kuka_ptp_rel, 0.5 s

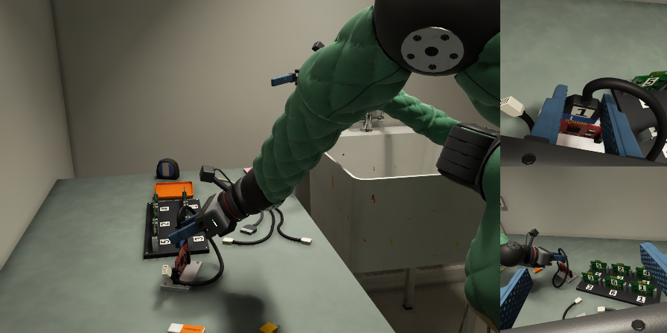R joints 108 134 -77 132 140 -42 141, 363 -628 345, 90 42 -9, 42 -91 3, 110. L joints 126 -6 -125 107 44 -51 -60, 717 -313 107, 77 -36 -53, -43 -90 0, 34. Torso joints 486. Camera 799 507 530, -26 -91 -33, -96 27 0

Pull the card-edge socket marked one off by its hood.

R: PTP_REL {A1 -0.04, A2 -0.09, A3 -0.05, A4 -0.07, A5 -0.03, A6 0.04, A7 0.00}
L: PTP_REL {A1 0.93, A2 0.29, A3 0.48, A4 0.01, A5 1.29, A6 0.42, A7 -0.89}
L: GRIP(0.1)
